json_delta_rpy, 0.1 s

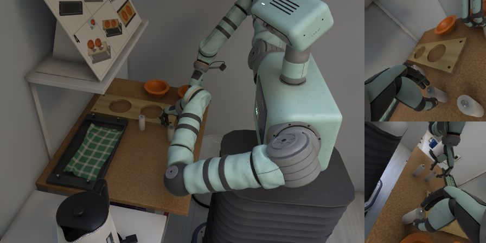R 285 -342 889, 0 0 -100, 50 87 0, 30, tips 13 18 104, 17 60 106, 3 61 105. L 363 -152 888, 0 0 -100, -86 50 0, 30, tips 13 -18 104, 18 -60 105, 4 -61 105. Base. Camera 331 772 1692, 0 -77 -64, -100 -6 7

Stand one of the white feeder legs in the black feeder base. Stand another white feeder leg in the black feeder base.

{"right": {"position": {"x": -0.2, "y": -0.1, "z": -4.9}, "grip": 0.27, "thumb": {"thumb_x": 0.0, "thumb_y": -5.3, "thumb_z": 0.1}, "index": {"index_x": 0.0, "index_y": 6.0, "index_z": 0.1}, "middle": {"middle_x": 0.0, "middle_y": 7.3, "middle_z": 0.1}}, "left": {"position": {"x": 0.5, "y": -0.4, "z": -6.3}, "grip": 0.23, "thumb": {"thumb_x": 0.0, "thumb_y": 3.3, "thumb_z": 0.1}, "index": {"index_x": 0.0, "index_y": -5.0, "index_z": 0.1}, "middle": {"middle_x": 0.0, "middle_y": -2.5, "middle_z": 1.1}}}
